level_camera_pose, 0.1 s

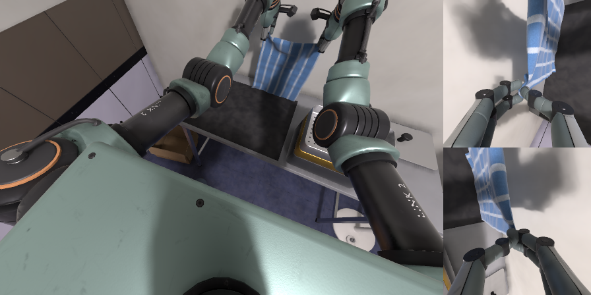R 373 308 588, 26 79 55, 34 -61 72, 0, tips 0 -7 141, 12 -8 142, -12 -2 144. L 185 313 678, 27 79 55, -34 61 -71, 0, tips 0 13 143, 12 0 146, -12 4 144. Base. Camera 1426, 0 89 45, 100 0 0
R593577397526579555534439572000t500500500i500500500m500500500 L546578420527579555466561429000t500500500i500500500m500500500 B500500500

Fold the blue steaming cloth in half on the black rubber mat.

R593582395524583551535444575000t500516491i500489493m500486492 L546585418525582551464557426000t500478488i500519489m500515491
